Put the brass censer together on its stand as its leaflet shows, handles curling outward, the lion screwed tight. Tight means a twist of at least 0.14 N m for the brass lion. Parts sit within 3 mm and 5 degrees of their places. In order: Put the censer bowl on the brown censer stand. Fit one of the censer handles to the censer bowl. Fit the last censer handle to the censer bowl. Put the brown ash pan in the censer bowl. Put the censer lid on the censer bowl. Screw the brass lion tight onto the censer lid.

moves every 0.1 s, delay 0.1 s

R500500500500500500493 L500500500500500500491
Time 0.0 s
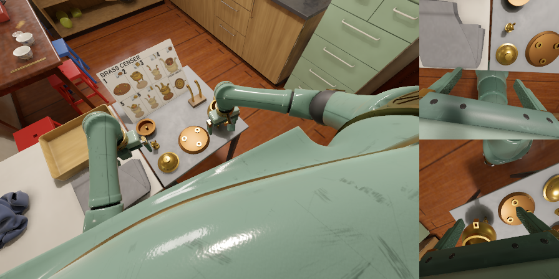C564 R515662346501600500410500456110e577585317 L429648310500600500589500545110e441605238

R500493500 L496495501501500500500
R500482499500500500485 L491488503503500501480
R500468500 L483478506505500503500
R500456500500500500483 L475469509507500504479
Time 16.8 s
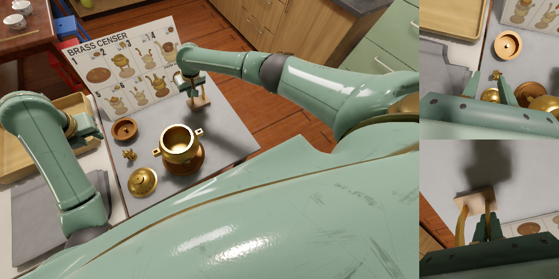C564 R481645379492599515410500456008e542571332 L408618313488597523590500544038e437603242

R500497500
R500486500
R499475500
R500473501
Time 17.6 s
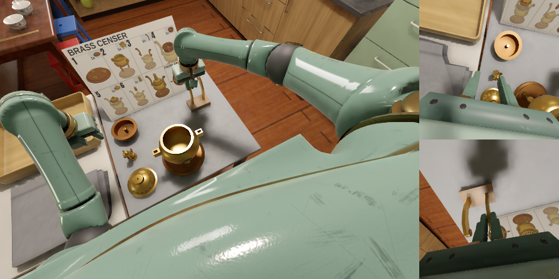C564 R481634379492599515410500456008e546567334 L408618313488597523590500544038e437603242

hold
R500499499500499500526
R500499499
hold
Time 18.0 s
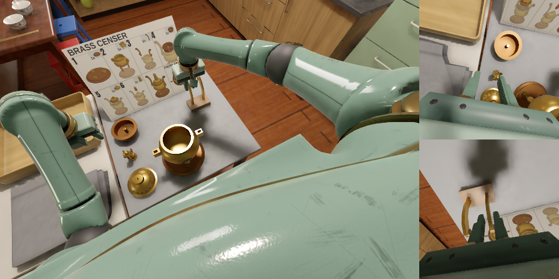C564 R481634379492599514411500455034e545567334 L408618313488597523590500544038e437603242

hold
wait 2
R501511499500501499494
R501523498500501499488
R500525499500500499500
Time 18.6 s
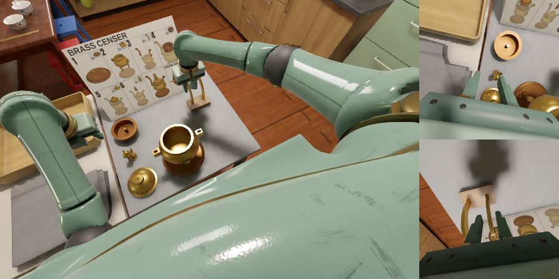C564 R481641379494599514410501456022e544569333 L408618313488597523590500544038e437603242

R499520501
R500512501
hold
hold
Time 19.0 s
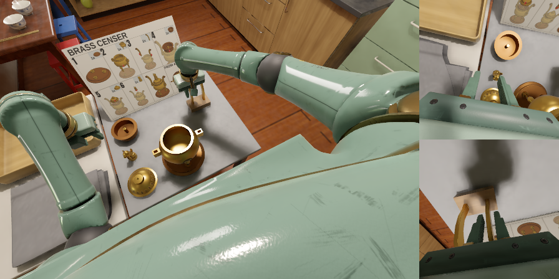C564 R481645380494599514411501455022e541571331 L408618313488597523590500544038e437603242

hold
hold
R500499499500500500478
hold
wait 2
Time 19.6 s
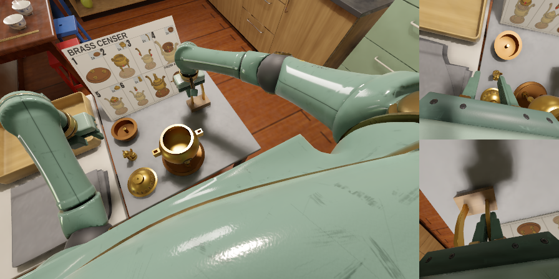C564 R481645379494599514411501455008e541571331 L408618313488597523590500544038e437603242

R500493501
R500481501
R499474501
R499475501
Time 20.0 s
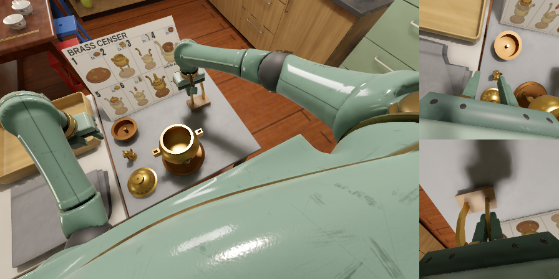C564 R481640380494599515411501455008e543568333 L408618313488597523590500544038e437603242

R500481501
R500492500
hold
hold
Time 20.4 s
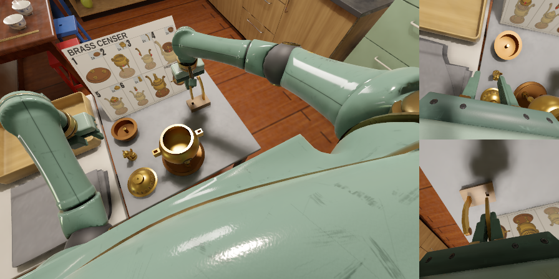C564 R480634380494599514411501455008e544567334 L408618313488597523590500544038e437603242

hold
R494495490500494501500
R486491478501486501500
R479486466501479501500e503497502
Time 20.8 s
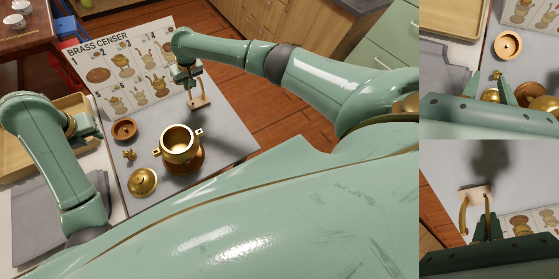C564 R476631374491599514418501443008e545567334 L408618313488597523590500544038e437603242

R472481457501473501500
R470477452501469501500
R470476450501468502500
R472475449500468502500
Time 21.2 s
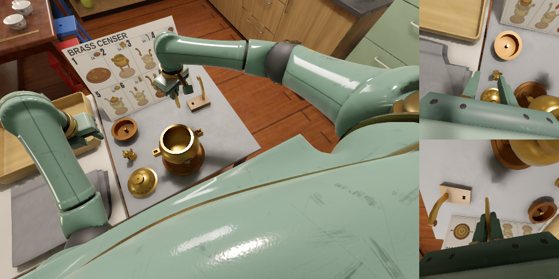C564 R464623356484598511447501415008e544566335 L408618313488597523590500544038e437603242

R474474446500467502500
R477474445500468502500
R481475443500468502500
R487477441499467502500
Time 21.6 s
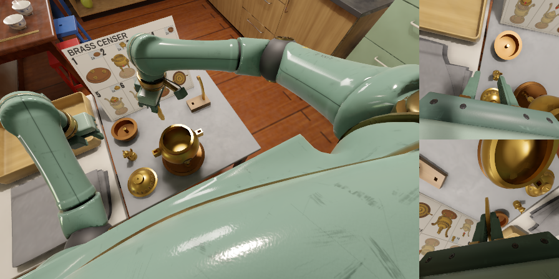C564 R454612332477597502494501400008e538564335 L408618313488597523590500544038e437603242

R493480441499468502500
R501488446499472502500
R506496454499476501500
R507506470499483501500
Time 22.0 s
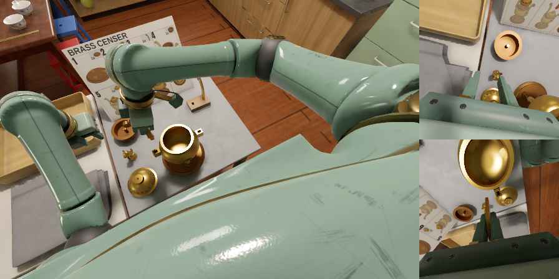C564 R453607308476597491537500407008e535563334 L408618313488597523590500544038e437603242

R504511486499490500500
R502508495499495500500
hold
hold
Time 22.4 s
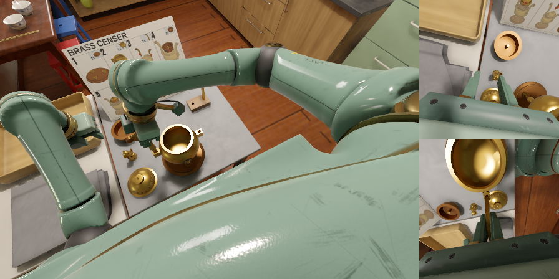C564 R454610305477597488546499411008e535566332 L408618313488597523590500544038e437603242

hold
R500503501
R500507501500501500500
R500507500
R500506499
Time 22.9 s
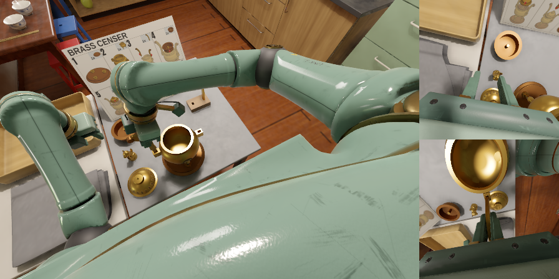C564 R454612305477597488545499411008e536568332 L408618313488597523590500544038e437603242

R500507499
R501509500
R501509500
R501507500
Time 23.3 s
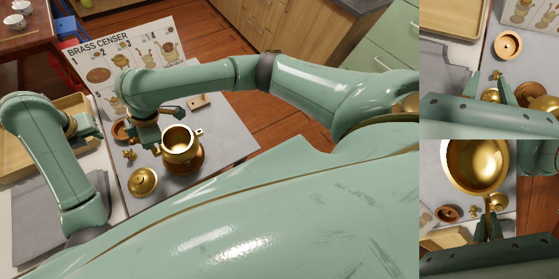C564 R454616305477596488545499411008e536570331 L408618313488597523590500544038e437603242

R501504500
hold
hold
R501502500500500499520
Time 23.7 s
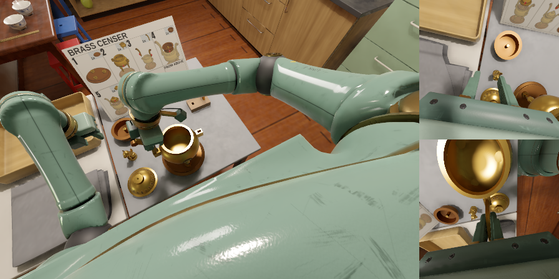C564 R454617305476596488545500411008e537571331 L408618313488597523590500544038e437603242

Re499504498
R500501500
hold
R501497500
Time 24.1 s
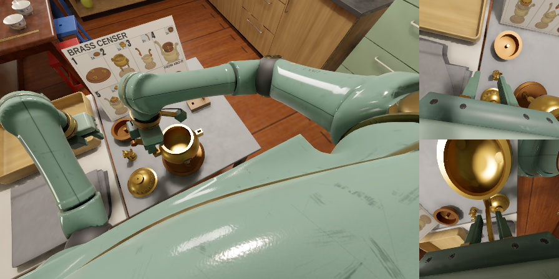C564 R454617305477597487545499411028e536571330 L408617313488597523590500544038e437603242

R503488501
R506475503
R509464504
R511459506500498500500
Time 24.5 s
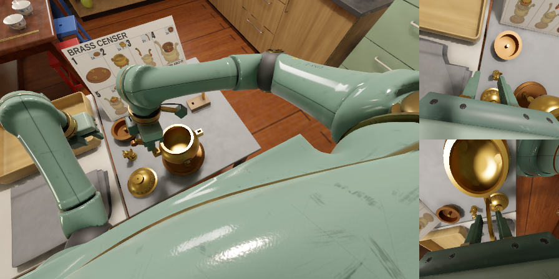C564 R456610306477597488545499411028e538565334 L408617313488597523590500544038e437603242

R513466512501493499500
R515478520501486498503
R519491536502479496500
R524503550503473496500e518499503
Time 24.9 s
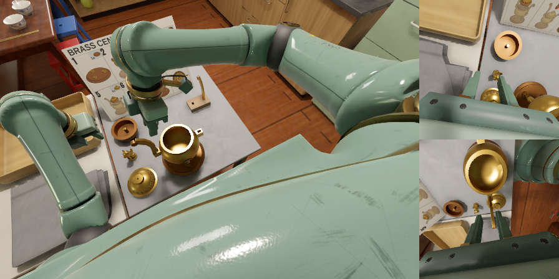C564 R462597313481597486558500419031e543556338 L408617313488597523590500544038e437603243

R526509557504470496500e517505500
R526513557504469496500
R525516557505469497500
R525518557506470498503
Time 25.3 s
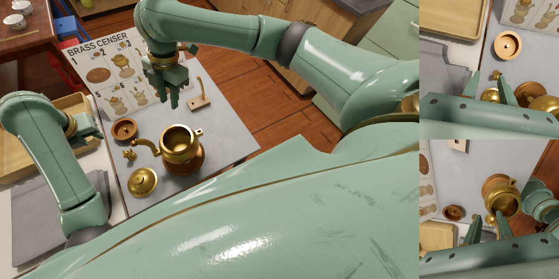C564 R474602338493599484588499453031e549559338 L408618313488597523590500544038e437603242

R525518558506469498500
R524519558506469499500
R523521557507469500500
R522524556507469500500
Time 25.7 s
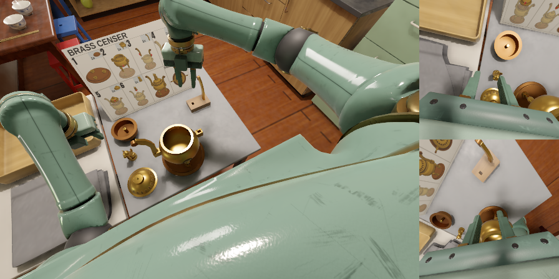C564 R486611366501600491600500505034e549563336 L408618313488597523590500544038e437603242

R520526550506472500500
R516527540506475501500
R509524525505482501500
R505519512504490501500
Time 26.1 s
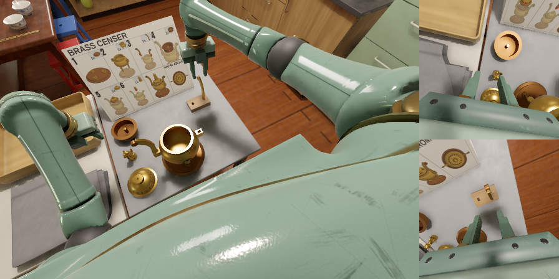C564 R493621383501600497592500539034e544565335 L408618313488597523590500544038e437603242

R501510504
R500503500501499500500
hold
hold
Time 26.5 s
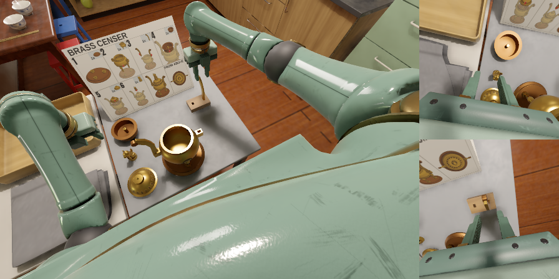C564 R494625385501600499589499545034e544566334 L408618313488597523590500544038e437603242

R499512500501499500496
R498525500501499500491
R499533500
R500536499500500500497
